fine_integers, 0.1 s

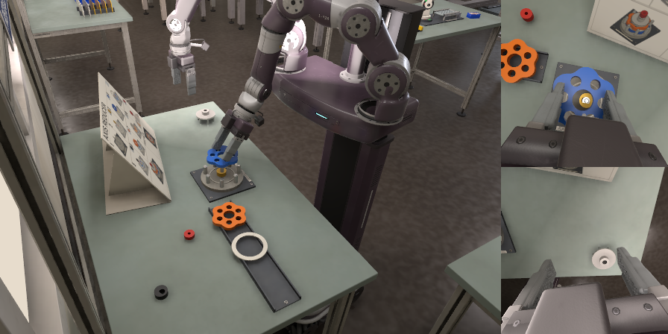R 322 -433 203, 0 0 -100, 0 -100 0, 94. L 379 -114 125, 56 -6 -82, -13 -99 -1, 59. Base. Camera 899 687 804, -49 -62 -61, -79 61 2
32235,-43349,20295,-31405,0,26,9400,37866,-11376,12526,29699,-1992,9247,5861,0,0,0

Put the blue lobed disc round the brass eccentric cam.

32257,-43322,20288,-31409,0,15,9400,37595,-12283,10117,29566,-2177,9175,6092,15,9,-5
